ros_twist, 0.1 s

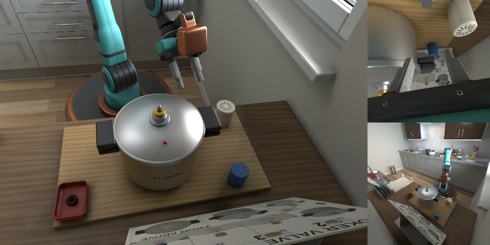R 594 47 163, 70 1 -72, -3 100 -1, 52. Camera 1046 -265 614, -55 37 -75, 50 86 6

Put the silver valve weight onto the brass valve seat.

twist: {linear: {x: -0.001, y: 0.015, z: -0.205}, angular: {x: 0.01, y: 0.04, z: 0.17}}
gripper: {position: 0.052}
